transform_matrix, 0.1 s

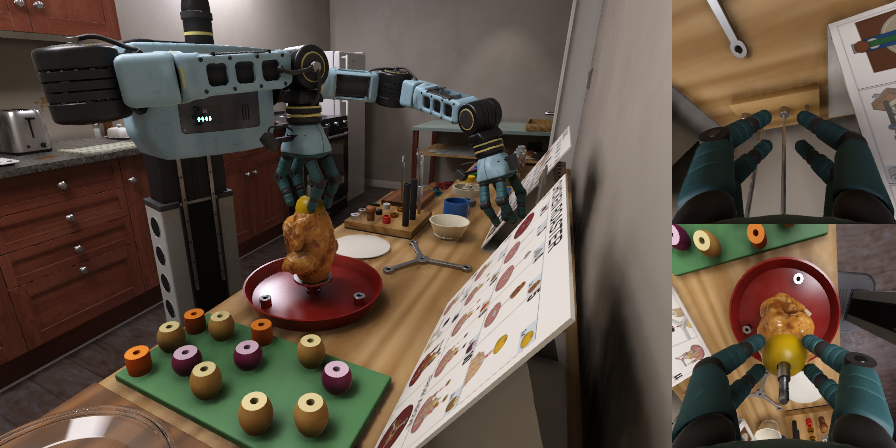R 413 -15 998, 1 0 -100, -100 -6 -1, 37, tips 19 -27 131, 19 26 130, -19 30 131, -19 -29 131. L 631 358 922, 40 -1 -91, 2 100 -1, 25, tips 18 21 131, 19 -21 131, -19 -21 131, -19 21 131. Base. Camera 930 -462 1197, -66 67 -34, 71 70 -2
right matrix: 0.064 -0.998 0.008 0.413 -0.998 -0.064 -0.001 -0.015 0.001 -0.008 -1.000 0.998; gripper: 0.037; thumb: 0.019 -0.027 0.131; index: 0.019 0.026 0.130; middle: -0.019 0.030 0.131; ring: -0.019 -0.029 0.131
left matrix: -0.914 0.022 0.404 0.631 0.017 1.000 -0.014 0.358 -0.405 -0.006 -0.914 0.922; gripper: 0.025; thumb: 0.018 0.021 0.131; index: 0.019 -0.021 0.131; middle: -0.019 -0.021 0.131; ring: -0.019 0.021 0.131
base: 0.000 0.000 0.000

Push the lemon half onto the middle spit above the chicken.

right matrix: 0.065 -0.998 0.008 0.414 -0.998 -0.065 -0.001 -0.015 0.001 -0.008 -1.000 0.998; gripper: 0.052; thumb: 0.018 -0.035 0.131; index: 0.019 0.033 0.130; middle: -0.019 0.036 0.131; ring: -0.019 -0.036 0.131
left gripper: 0.026
